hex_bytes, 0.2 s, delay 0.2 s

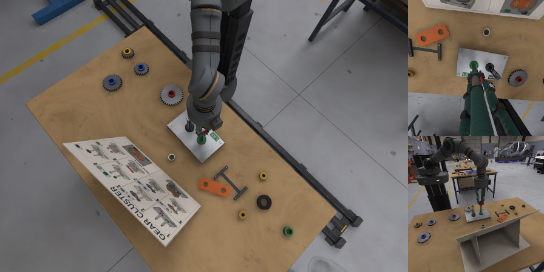R 22 794 304, 0 100 0, -100 0 -8, 32. Base. Camera 953, 3 94 33, 100 -3 0

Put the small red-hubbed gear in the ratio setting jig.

8028008D0800800800D05800800800
